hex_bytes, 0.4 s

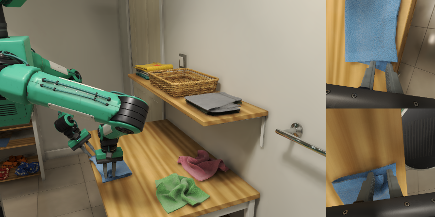R -251 649 1104, -6 100 4, -93 -5 -36, 24. L -382 647 1321, 53 83 13, -78 55 -31, 20. Base. Camera 679, -1 30 95, 100 2 0

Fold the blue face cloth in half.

81C9E682F85E7F97FBC7680C9237414EF8007C0C79800800800
